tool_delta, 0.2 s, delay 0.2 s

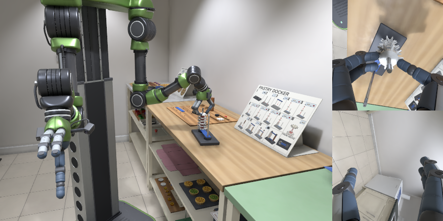R -227 255 432, 28 45 -85, 14 -89 -43, 126, tips 0 -75 146, 12 74 147, -12 74 147. L 206 362 1234, 1 100 0, 86 -1 50, 33, tips 0 26 130, 12 -23 131, -12 -25 131. Base. Camera 482, 0 26 96, 100 -1 0

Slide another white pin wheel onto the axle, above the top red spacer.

R500500500i500500500m500500500 L508516444500500492509t500504500i500495500m500496500 B500500500
